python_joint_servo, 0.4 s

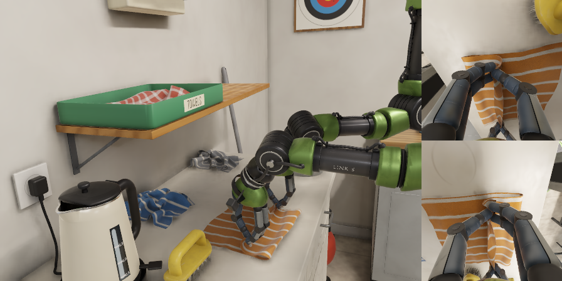R joints -41 -5 99 -28 -65 -133, 414 8 38, 0 0 -100, -100 1 0, 0, tips 0 -7 144, 12 3 146, -12 3 146. L joints 3 -16 109 14 -55 158, 426 215 39, 0 0 -100, 96 -27 0, 0, tips 0 8 144, 12 -2 145, -12 -1 146. Torso joints 810. Base. Camera 164 905 482, 44 -86 -26, -89 -44 -5
right.servo_j([-0.720, -0.088, 1.732, -0.494, -1.137, -2.315])
right.gripper.move(0.000)
right.move_thumb(0.000, -0.007, 0.144)
right.move_index(0.012, 0.003, 0.146)
right.move_middle(-0.012, 0.003, 0.146)
left.servo_j([0.050, -0.281, 1.909, 0.250, -0.968, 2.752])
left.gripper.move(0.000)
left.move_thumb(0.000, 0.008, 0.144)
left.move_index(0.012, -0.002, 0.145)
left.move_middle(-0.012, -0.001, 0.146)
torso.move(0.810)
base.move(0.000, 0.000, 0.000)

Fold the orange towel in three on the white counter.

right.servo_j([-0.774, -0.137, 1.871, -0.504, -1.248, -2.314])
right.move_thumb(0.000, 0.020, 0.127)
right.move_index(0.012, -0.019, 0.134)
right.move_middle(-0.012, -0.018, 0.134)
left.servo_j([0.060, -0.352, 2.056, 0.242, -1.045, 2.763])
left.move_thumb(0.000, -0.019, 0.128)
left.move_index(0.012, 0.018, 0.134)
left.move_middle(-0.012, 0.020, 0.134)
